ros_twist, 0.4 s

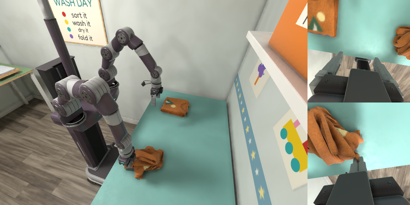R 406 -243 876, 0 0 -100, 0 -100 0, 6. L 427 188 1029, 0 0 -100, 0 -100 0, 94. Base. Camera 673 -588 1662, -25 74 -63, 95 32 0

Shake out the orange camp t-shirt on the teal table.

right_twist: {linear: {x: -0.016, y: -0.063, z: 0.021}, angular: {x: 0.00, y: 0.00, z: 0.00}}
right_gripper: {position: 0.000}
left_twist: {linear: {x: 0.000, y: -0.001, z: 0.000}, angular: {x: 0.00, y: 0.00, z: 0.00}}
left_gripper: {position: 0.094}
cmd_vel: {linear: {x: 0.000, y: 0.000}, angular: {z: 0.000}}
